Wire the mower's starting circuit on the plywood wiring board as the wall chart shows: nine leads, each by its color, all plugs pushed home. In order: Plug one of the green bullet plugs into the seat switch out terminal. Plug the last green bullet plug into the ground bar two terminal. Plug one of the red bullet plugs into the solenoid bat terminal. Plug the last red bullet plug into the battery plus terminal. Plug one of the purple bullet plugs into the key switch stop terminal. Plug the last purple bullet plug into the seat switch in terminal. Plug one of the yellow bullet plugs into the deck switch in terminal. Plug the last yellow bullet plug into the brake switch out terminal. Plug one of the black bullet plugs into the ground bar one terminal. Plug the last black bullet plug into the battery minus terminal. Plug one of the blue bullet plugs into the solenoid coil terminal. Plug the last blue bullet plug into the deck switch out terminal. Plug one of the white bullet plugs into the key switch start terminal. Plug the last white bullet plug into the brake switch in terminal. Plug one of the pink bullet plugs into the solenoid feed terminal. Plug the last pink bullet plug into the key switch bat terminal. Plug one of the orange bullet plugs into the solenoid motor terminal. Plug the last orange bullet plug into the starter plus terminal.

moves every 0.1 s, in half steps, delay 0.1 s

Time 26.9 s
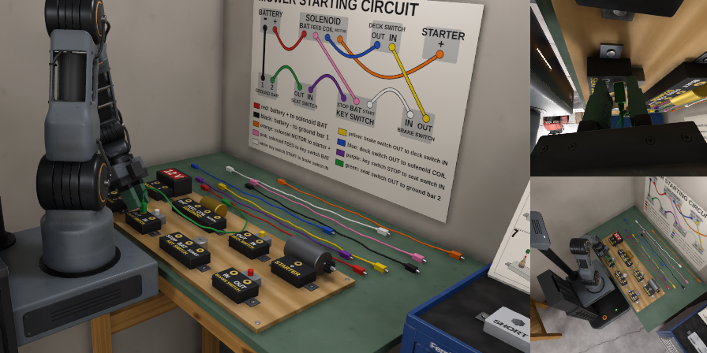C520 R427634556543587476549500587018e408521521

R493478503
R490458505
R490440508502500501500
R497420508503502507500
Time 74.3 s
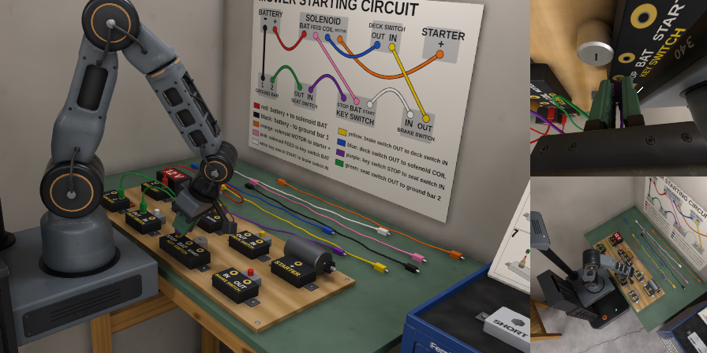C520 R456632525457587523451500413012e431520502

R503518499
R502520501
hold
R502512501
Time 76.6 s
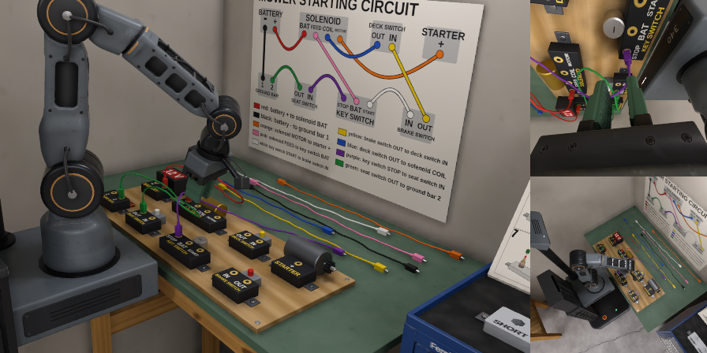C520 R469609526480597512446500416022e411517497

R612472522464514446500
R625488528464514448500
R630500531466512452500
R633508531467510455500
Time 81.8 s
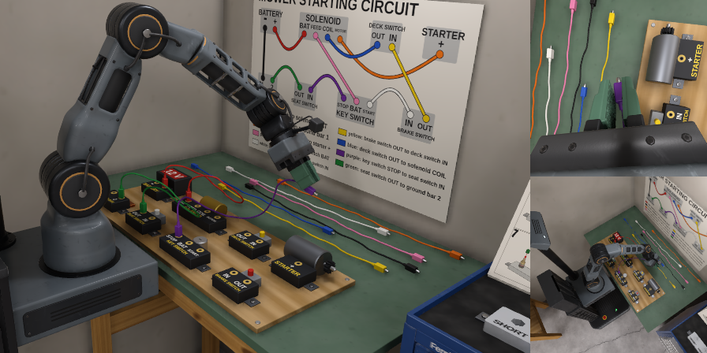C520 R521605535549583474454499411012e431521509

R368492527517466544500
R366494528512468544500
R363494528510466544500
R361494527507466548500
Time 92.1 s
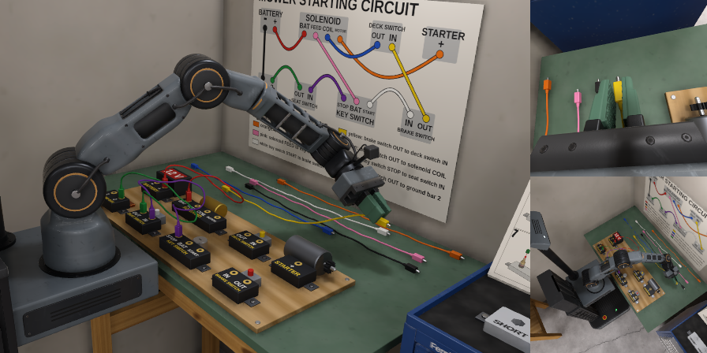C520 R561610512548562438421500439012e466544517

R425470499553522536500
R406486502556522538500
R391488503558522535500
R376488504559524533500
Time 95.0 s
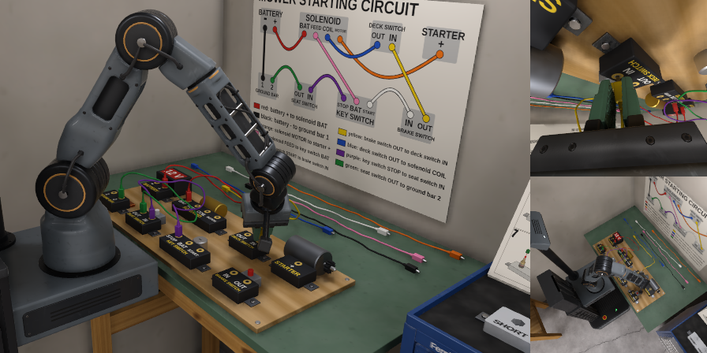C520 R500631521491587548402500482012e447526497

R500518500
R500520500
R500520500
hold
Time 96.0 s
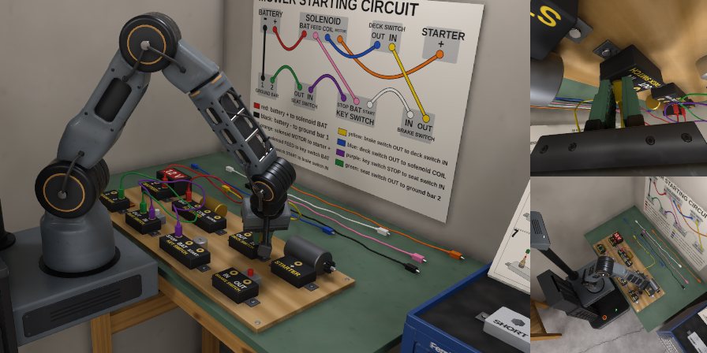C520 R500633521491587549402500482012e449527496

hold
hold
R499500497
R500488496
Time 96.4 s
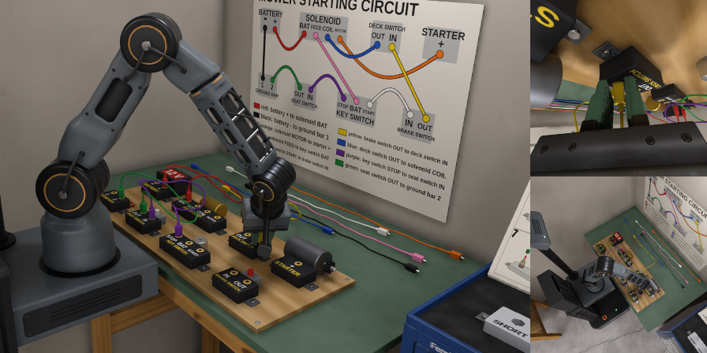C520 R500634521491587548402500482018e449527497

R503474492
R502454489
R502434489500502500500
R500416500494512498500
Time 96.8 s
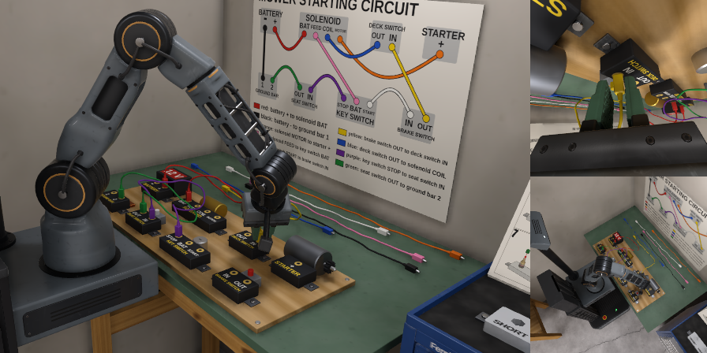C520 R500628520491587548402499482018e445525496

R497412515485524497504
R492432531477538499500
R491452540471548500500
R490468541469552504500
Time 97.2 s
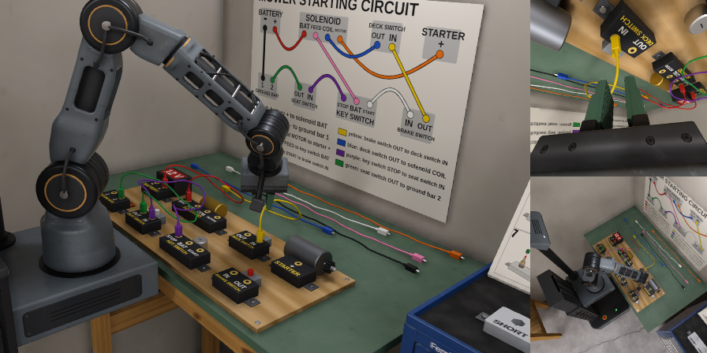C520 R499611523501593537400500503022e427519498

R491472544470552507500
R490476548473552509500
R487480553471554512500
R485484560471556515500
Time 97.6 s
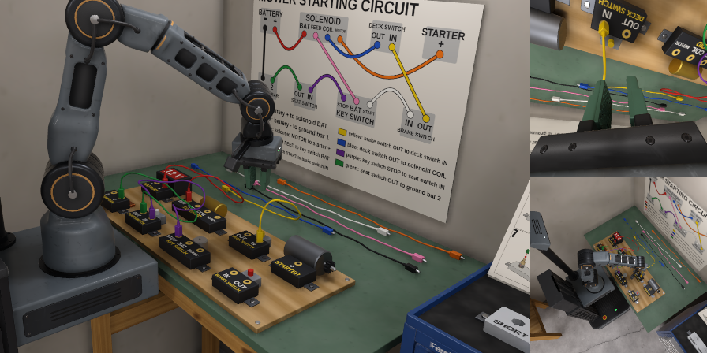C520 R497605533506599514408499540022e424518502

R485488571473560520500
R484494580475560524500
R481498588475562527500
R482504595479562529500
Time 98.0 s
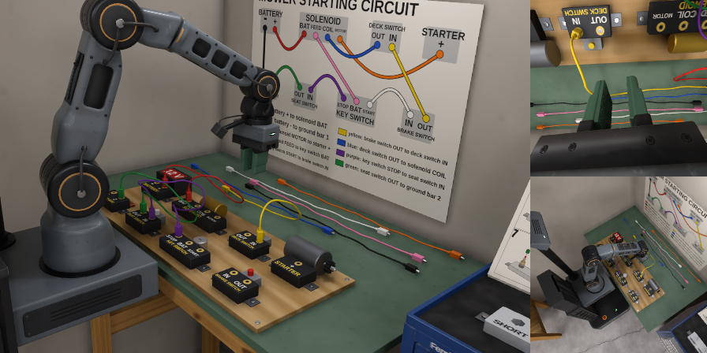C520 R494603548492599494433499574022e433522512

R481508600482562531500
R483510601486560534500
R484510599489560536500
R484510595495562537500
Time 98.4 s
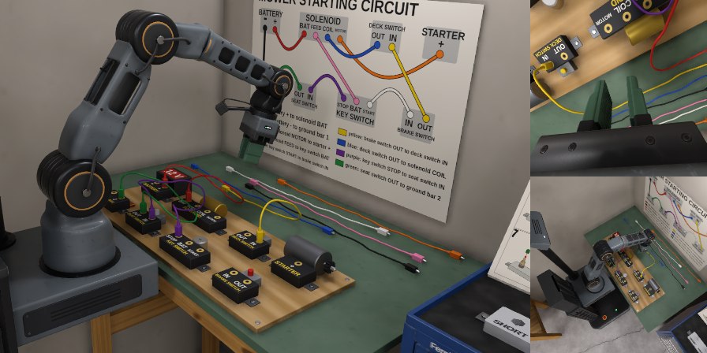C520 R490603567469594489467500594022e443529523

R486510588499562535500
R490510582503562535500
R492512576508562536500
R496512569512562536500
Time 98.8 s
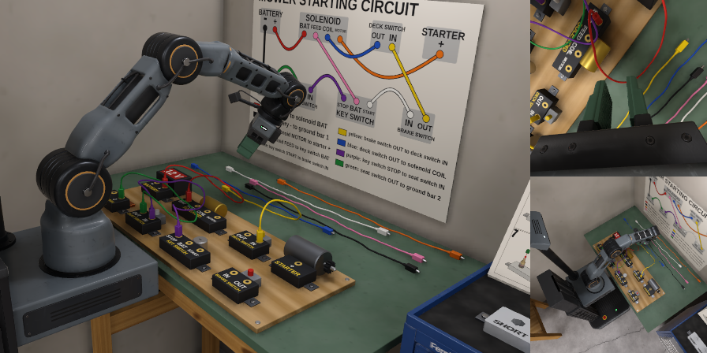C520 R487605586444583506511501599022e453540532

R498514563516562534500
R498518558519562534500
R500528552521562530500
R501554546522556526500
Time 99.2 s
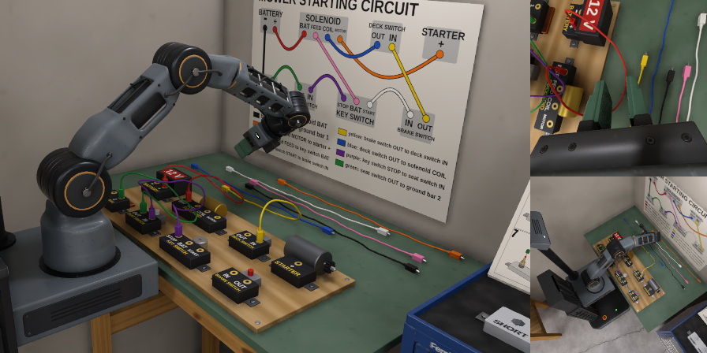C520 R486609601435562544556500583022e457544532

R502578537519548519500
R502590523512532510500
R503582507
R503562499
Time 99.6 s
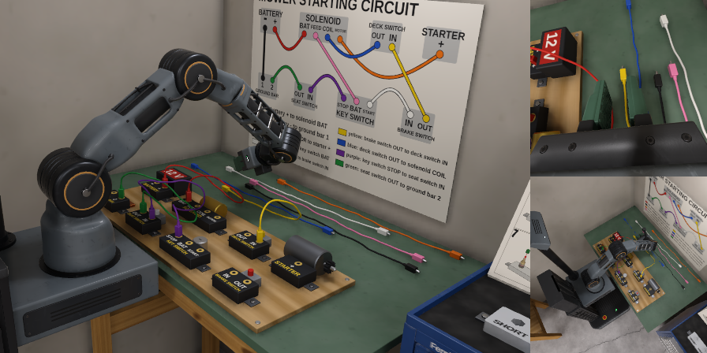C520 R485625608444549567577501564022e461550535

R503538499
R501518498
R500506500500502500500
hold
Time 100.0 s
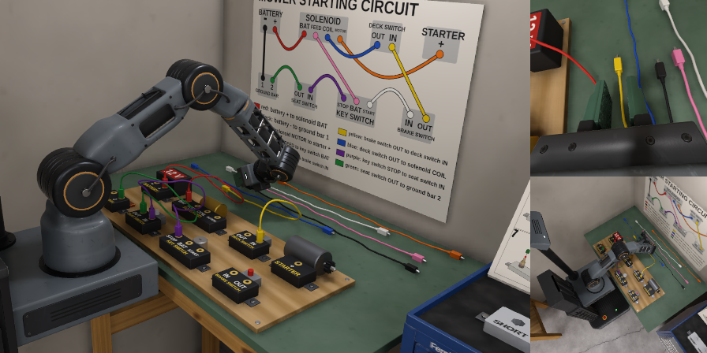C520 R486632608444548568577500563022e463553536

R500500500
R500500500
R497502505
R490506512
R477514525
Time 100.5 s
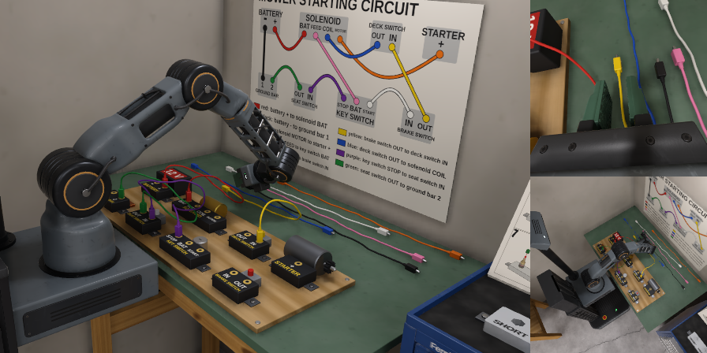C520 R485633609445548568578500563022e462553537

R467520536
R463522543501498498500
R464522541
R471522531
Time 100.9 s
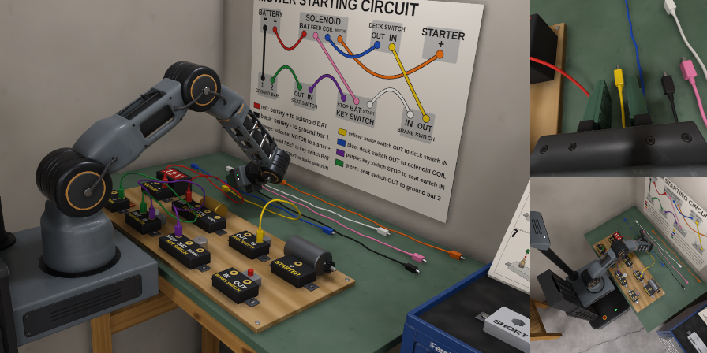C520 R480636615444548568577500563022e460555541

R481522519
R492520509
R498518503
R500512500
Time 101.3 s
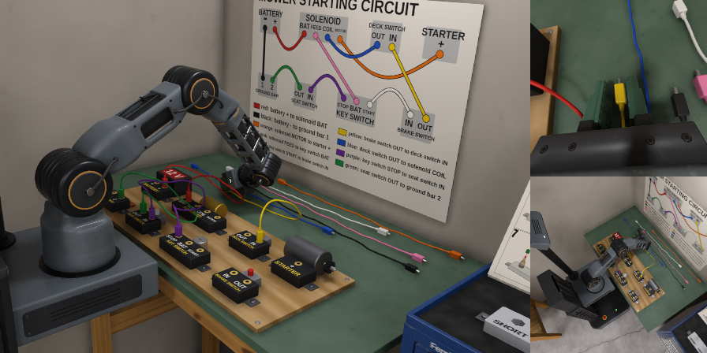C520 R475641620444548568577500564022e460559544

hold
R500504500500500500478
hold
hold
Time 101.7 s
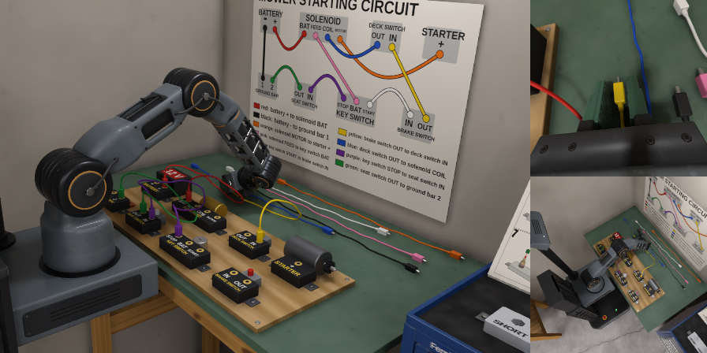C520 R475642620444548568577500564022e460559545

hold
hold
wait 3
R502492501
R502478501
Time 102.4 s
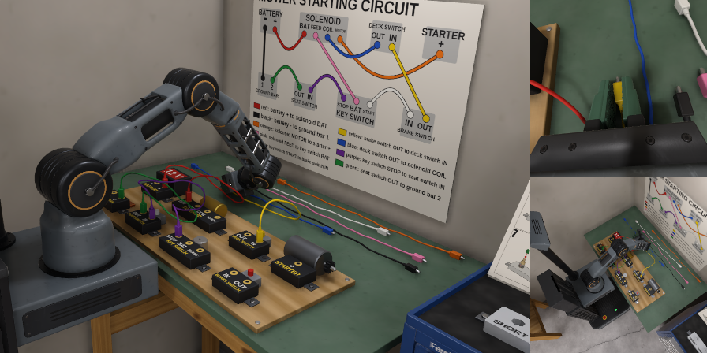C520 R475642620444548568577500564012e460559544

R500450500
R500424500
R501398498498498499500
R500384488497494498500
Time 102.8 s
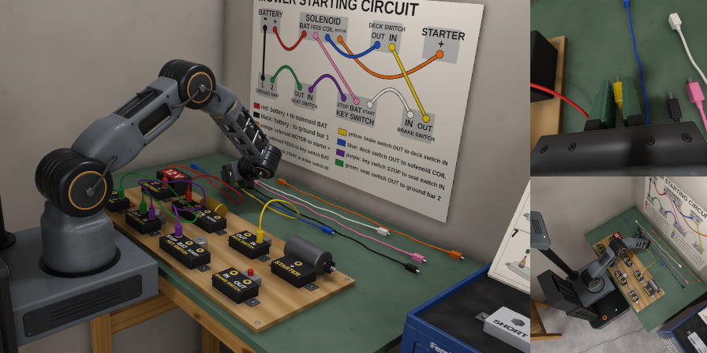C520 R475630620445549568577499564012e456550541

R502390461488478490500
R504412431480460480500
R505448411475450472500
R507472400476446468500
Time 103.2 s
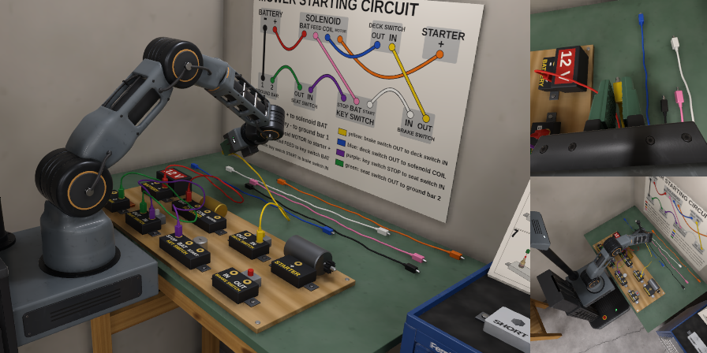C520 R475609610439561551563499577012e450539533

R508486391478444464500
R509488382482442462500
R511490372486444463500
R512492363491448463500
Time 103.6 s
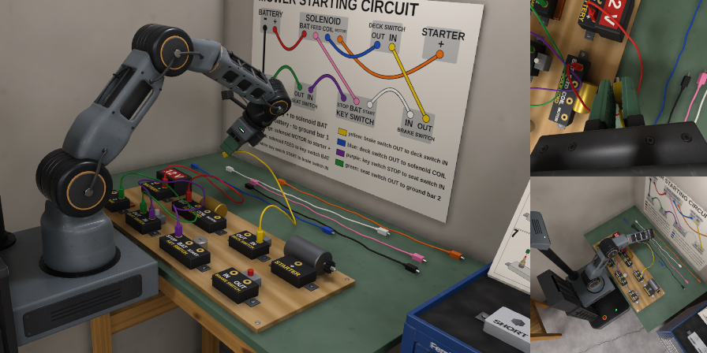C520 R477606590443580521533499595012e447534528

R515492355494450465500
R515494358497454467500
R516494356499456468500
R516494356501458469500
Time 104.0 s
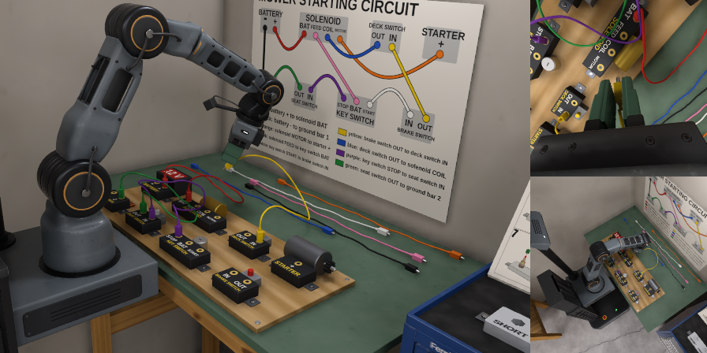C520 R480604557464593499494498600012e433522512

R516494356503458469500
R516494360505458470500
R518494362507458471500
R517496363511458472500
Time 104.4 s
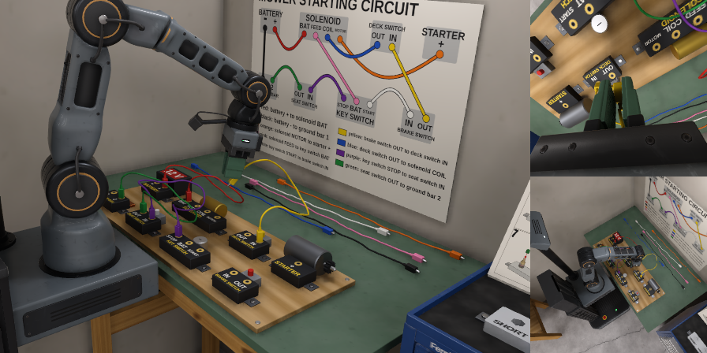C520 R483603528487599496465499594012e418517499

R517502370514456471500
R515508384516456472500
R516512398516456475500
R512514410517458478500
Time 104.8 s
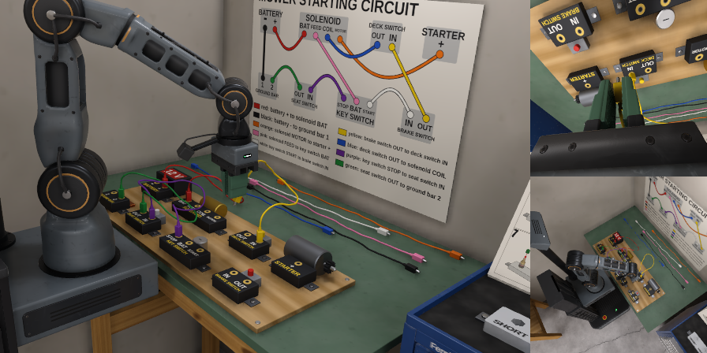C520 R486603505505600505441499580012e408517496

R512516422519460479500
R512518427522462481500
R512520427522460484500
R512520427524460485500
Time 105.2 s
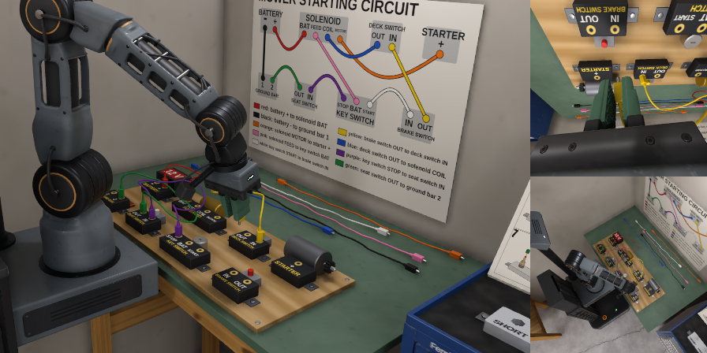C520 R489606486517595526418499557012e413517495

R510520437523464486500
R509524449519470489500
R506526468512480493500
R501524487
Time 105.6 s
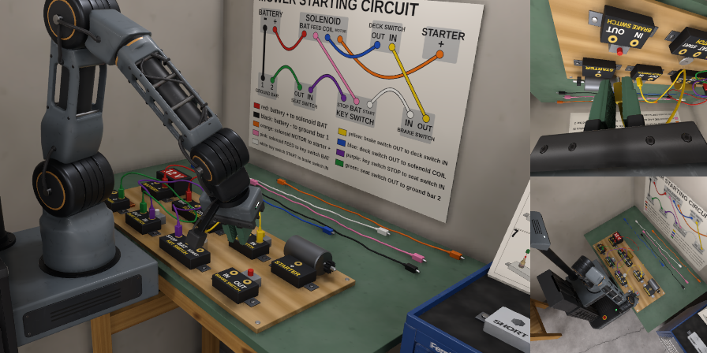C520 R491611473517588545406500535012e425519486

R499514497
R500506500500500500500
R500500500
hold
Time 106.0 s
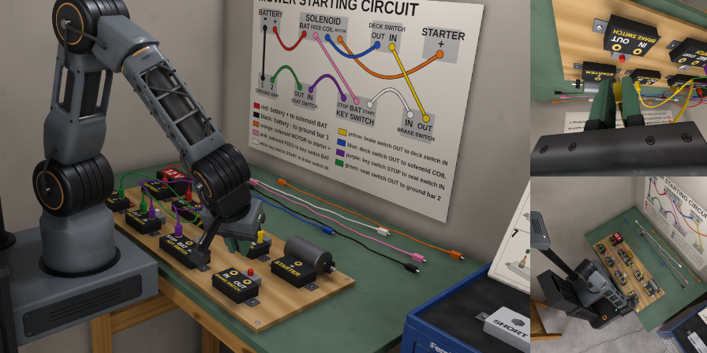C520 R491613472516587546406500533012e426519485

hold
hold
R503516507
R505534515
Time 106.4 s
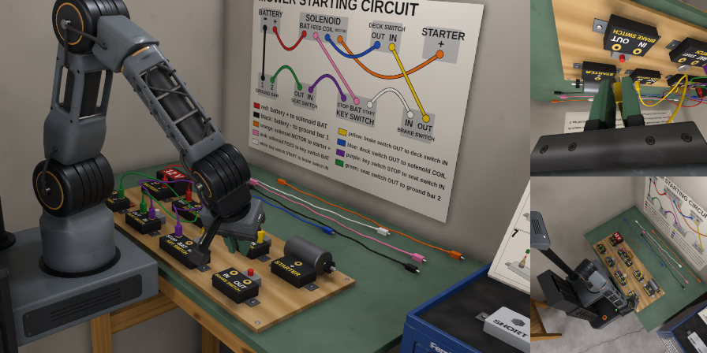C520 R491614473516587546406500533012e427519485

R509556523
R510568528
R506562523
R504542512
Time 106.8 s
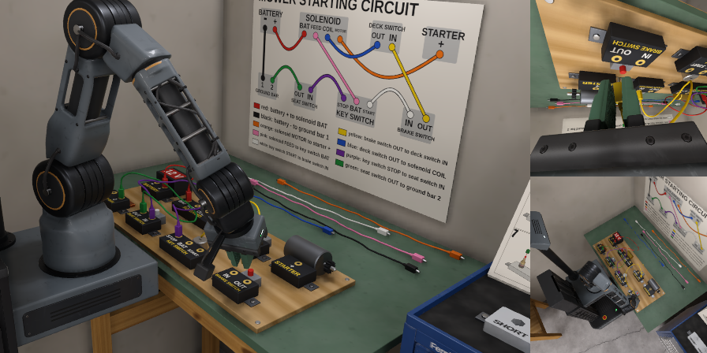C520 R493626478516587546406500533012e435522482

R501524506
R501514503
R500510500
R500512500
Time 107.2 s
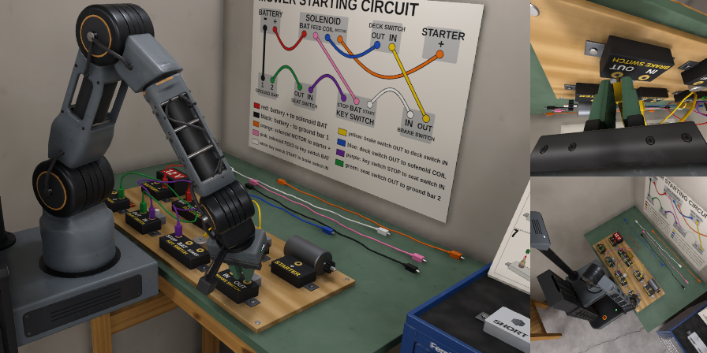C520 R493631479516587546406500533012e437523481

R500514500
R500516500
R499518502
R499520502
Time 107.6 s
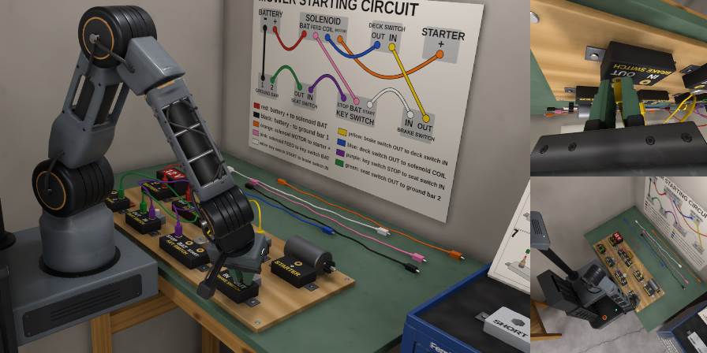C520 R494632478517587546406501533012e438524480

hold
R499512502
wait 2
R499508502
R499506502499500502510
R499504502499498502506
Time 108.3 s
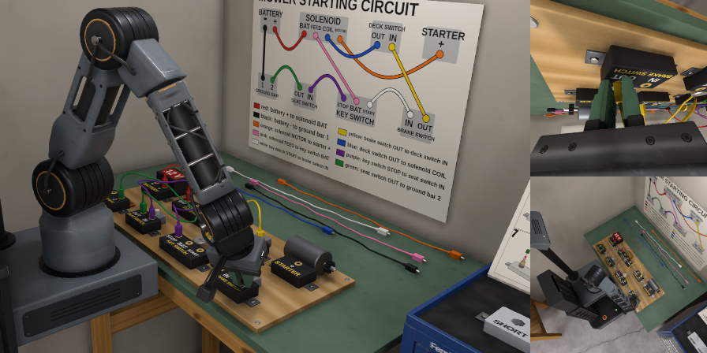C520 R494633478517587547406501533012e439524480

hold
R500502500497500501500
hold
R499488497
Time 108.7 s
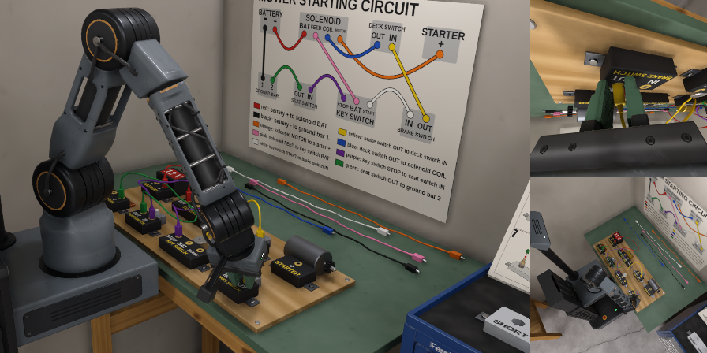C520 R493634479516587546406500533018e439524480

R497476493
R496454488
R498434489
R509414497493494503500
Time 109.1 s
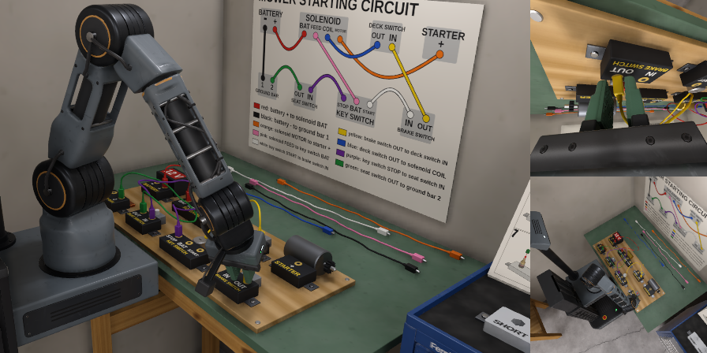C520 R493627477516587546406500533018e433521483

R524406511484488506504
R548420526466478509500
R567436536450468511500
R584452547444462509500
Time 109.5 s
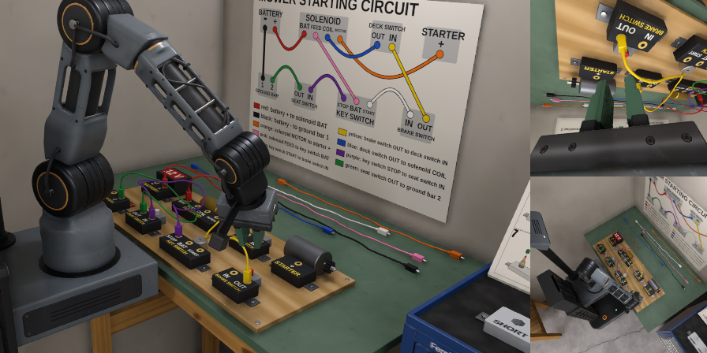C520 R498611479509593535403500525019e428519489

R594462553444462506500
R604480560447464501500
R613496565449466498500
R618506568451468495500
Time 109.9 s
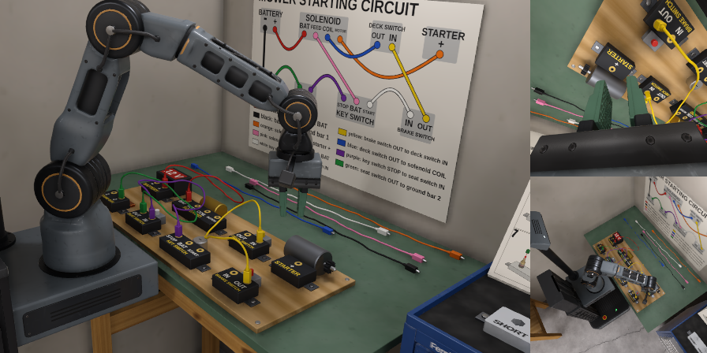C520 R517603489500600496400500497022e439522495

R618510571453468491500
R617514570455468488500
R615516569455468485500
R607518566451466480500
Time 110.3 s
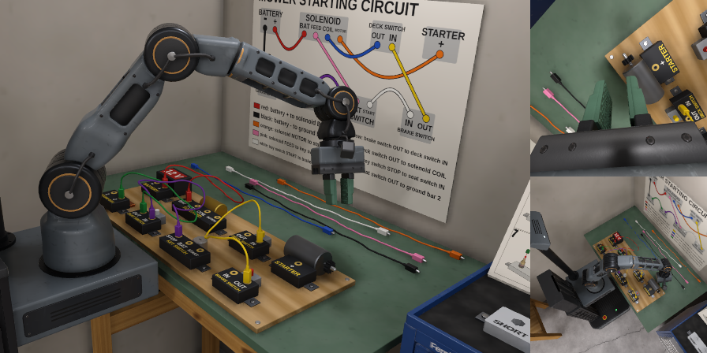C520 R545604506512590459404500471022e462538510

R600520562449462476500
R592528557448460474500
R580538549452462471500
R561564539462468473500
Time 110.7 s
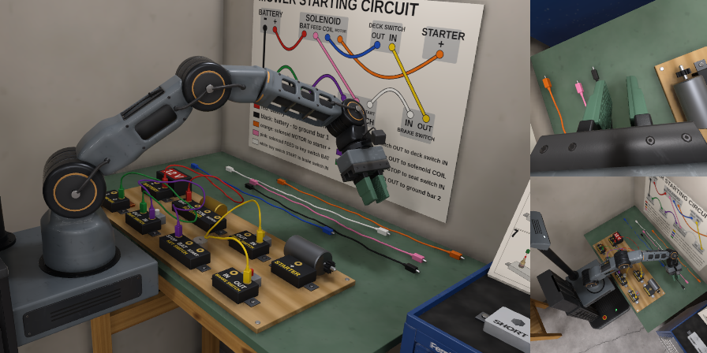C520 R564608518536570438413500450022e470551519

R544588528472476480500
R523596512483486489500
R507588500
R499564494
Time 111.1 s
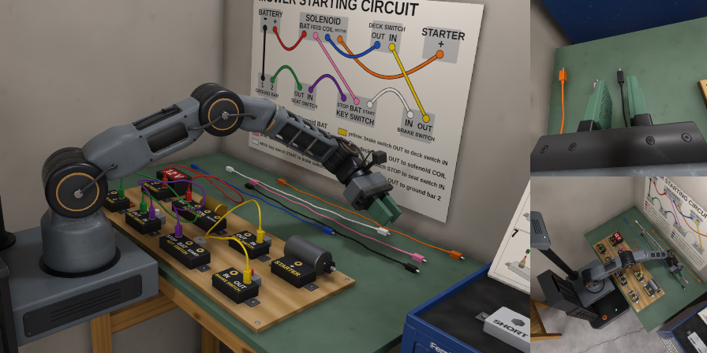C520 R574625525556548433423500436022e476567527

R499540494
R499518497
hold
hold
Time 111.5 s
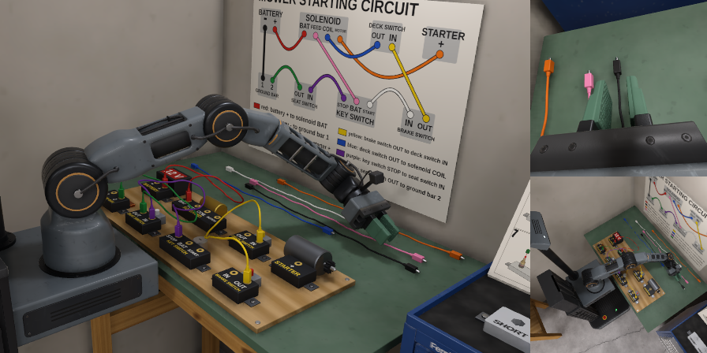C520 R573633524556548433424500436022e477570527

R500500500
hold
R505504496
R510506488
R522512476
